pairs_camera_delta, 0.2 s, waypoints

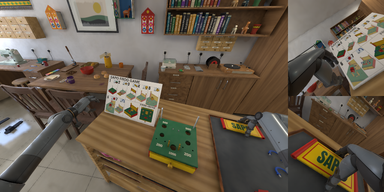R 662 214 685, -6 79 62, 36 -56 75, 96, tips 17 -10 123, 29 103 125, 6 103 125, -18 103 121. L -335 65 710, 27 19 94, -27 96 -12, 41, tips 17 -18 123, 26 -76 125, 6 -76 124, -15 -76 121. Base. Head 7 36. Camera 1460, 0 -81 -58

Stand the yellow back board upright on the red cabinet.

R: position x=+0 y=+1 z=+1 rotation rx=-0.1 ry=+0.0 rz=+0.0 thumb thumb_x=+0 thumb_y=+0 thumb_z=+1 index index_x=+0 index_y=+0 index_z=+0 ring ring_x=+0 ring_y=+0 ring_z=+0 | L: position x=+0 y=+0 z=+0 grip=-1 thumb thumb_x=+0 thumb_y=-1 thumb_z=+0 index index_x=+0 index_y=+0 index_z=+0 middle middle_x=+0 middle_y=+0 middle_z=+0 ring ring_x=+0 ring_y=+0 ring_z=+0 | base forward=+0 left=+0 turn_left=+0.0
